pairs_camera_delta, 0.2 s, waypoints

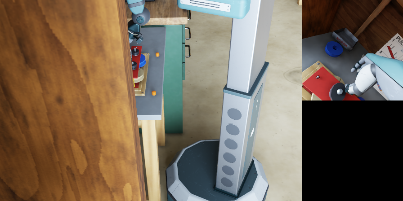R -127 -167 1630, 13 77 62, -99 7 12, 25, tips 12 19 124, 15 76 125, 6 43 74. Base. Camera 1847, -6 -77 -63

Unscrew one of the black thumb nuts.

position x=-4 y=+11 z=-13 rotation rx=-0.1 ry=-1.7 rz=-1.4 grip=+1 thumb thumb_x=+7 thumb_y=-1 thumb_z=+1 index index_x=+0 index_y=+0 index_z=+0 | base forward=+0 left=+0 turn_left=+0.0
